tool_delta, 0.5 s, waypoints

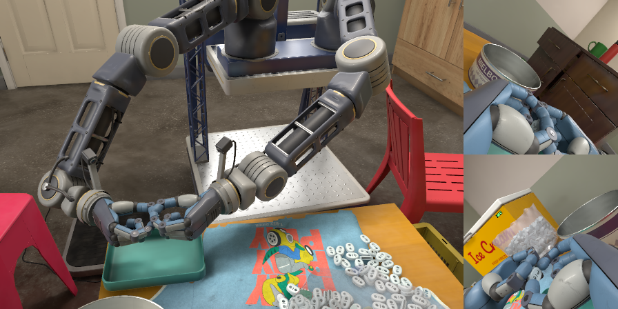R -127 419 464, 100 0 4, 4 0 -100, 9, tips 14 23 91, 15 53 92, 5 38 53, -9 36 46. L -136 407 460, -100 3 1, 1 -10 99, 0, tips 16 -33 90, 17 -43 91, 6 -37 57, -8 -35 51. Camera 520, 0 53 85, 100 1 0

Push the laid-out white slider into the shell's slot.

R501500500500500500491t502514493i502486492m500500500r500500500 L497501500500500500501t501487492i502512491m500500497r500499497
